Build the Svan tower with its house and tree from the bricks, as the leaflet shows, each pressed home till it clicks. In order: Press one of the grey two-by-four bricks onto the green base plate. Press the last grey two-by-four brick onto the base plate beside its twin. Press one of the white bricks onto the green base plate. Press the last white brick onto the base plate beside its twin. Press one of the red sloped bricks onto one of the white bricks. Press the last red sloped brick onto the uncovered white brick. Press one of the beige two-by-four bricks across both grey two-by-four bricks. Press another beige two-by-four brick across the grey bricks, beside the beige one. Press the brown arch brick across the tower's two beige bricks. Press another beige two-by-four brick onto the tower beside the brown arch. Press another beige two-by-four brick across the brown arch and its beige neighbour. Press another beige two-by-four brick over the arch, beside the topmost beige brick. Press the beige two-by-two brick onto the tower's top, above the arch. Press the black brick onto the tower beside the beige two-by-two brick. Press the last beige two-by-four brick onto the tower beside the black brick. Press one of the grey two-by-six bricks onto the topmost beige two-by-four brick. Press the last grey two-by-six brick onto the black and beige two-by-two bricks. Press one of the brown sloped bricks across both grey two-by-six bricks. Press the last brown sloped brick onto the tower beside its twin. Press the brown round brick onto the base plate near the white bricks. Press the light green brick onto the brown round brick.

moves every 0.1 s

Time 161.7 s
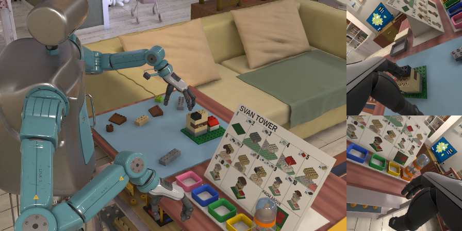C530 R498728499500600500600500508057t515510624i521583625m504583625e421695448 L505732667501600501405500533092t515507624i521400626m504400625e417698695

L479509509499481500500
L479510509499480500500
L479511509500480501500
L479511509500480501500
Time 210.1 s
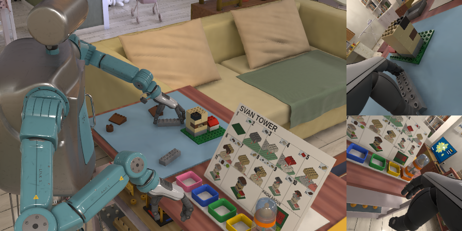C530 R498728499500600500600500508057t515510624i521583625m504583625e421695448 L497759680500600501400500493096t515511623i521395624m504394625e407688701

Lt500490501i500508501m500512500
Lt500495501i500502501m500501500
Lt501485503i499511503m500501501
Lt501473502i499519503m500505501
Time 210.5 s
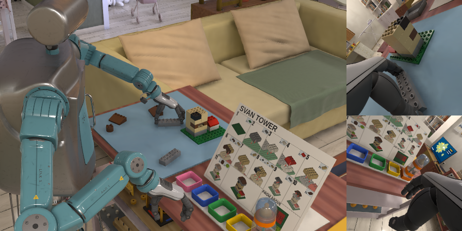C530 R498728499500600500600500508057t515510624i521583625m504583625e421695448 L497759680500600501400501493093t515506624i521398625m504398625e407688701

Lt501467501i499523503m500509501
Lt501465501i499524503m500510501
Li499524503
Lt502466500
Lt502465500
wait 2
L500492500
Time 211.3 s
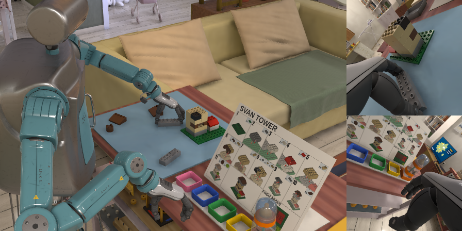C530 R498728499500600500600500508057t515510624i521583625m504583625e421695448 L497758680500600501400500493090t515504625i521399625m504399626e407688701

L501483500500499500500
L506474498500497500500
L512468494499494500500
L518464491500490500500
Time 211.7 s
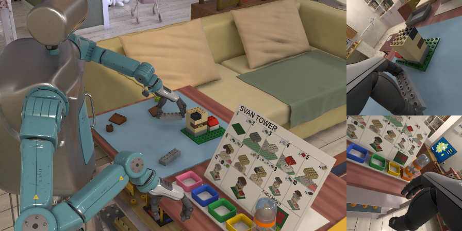C530 R498728499500600500600500508057t515510624i521583625m504583625e421695448 L499749679500600500401500489090t515504625i521399625m504399626e409685703

L523462489500487500500
L526461488500486500500
L526464488500485500500
L527475487500484500500
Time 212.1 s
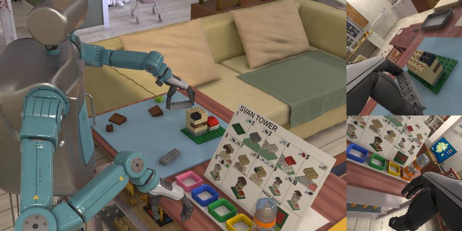C530 R498728499500600500600500508057t515510624i521583625m504583625e421695448 L509733674500600500405500469090t515504625i521399625m504399626e420692698

L528486486500484500500
L527493487500486500500
L523496489500488500500
L517499492501490500500
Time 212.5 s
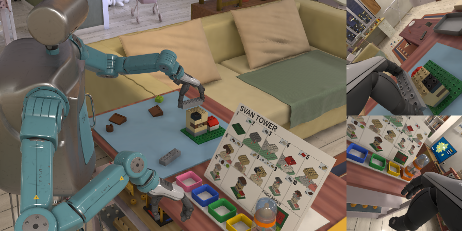C530 R498728499500600500600500508057t515510624i521583625m504583625e421695448 L520728668500600500414500450090t515504625i521399625m504399626e435699688

L511502495501493500500
L506503497
L502503499
hold
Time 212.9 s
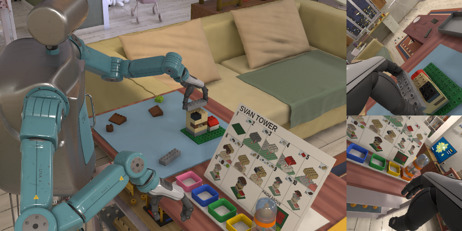C530 R498728499500600500600500508057t515510624i521583625m504583625e421695448 L523729666500600501417500444090t515504625i521399625m504399626e439700684

Lt501467500i499526503
hold
hold
L500503500
L499507500
